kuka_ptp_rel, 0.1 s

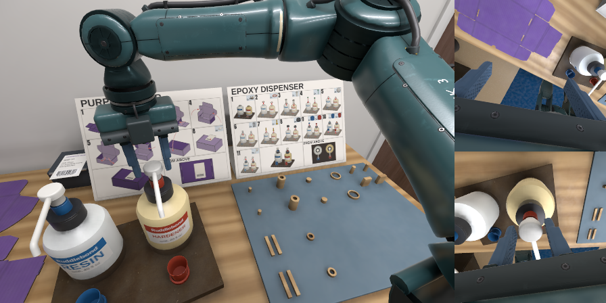R joints 116 12 -100 87 116 -87 70, 431 10 239, -1 0 -100, 6 -100 0, 43. L joints -19 131 35 70 125 -111 15, 412 442 423, 0 0 -100, 16 -99 0, 110. Torso joints 344. Base. Head -19 36. Camera 112 -28 487, 76 -26 -59, -32 -95 0

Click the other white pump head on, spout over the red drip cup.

R: GRIP(44.2)
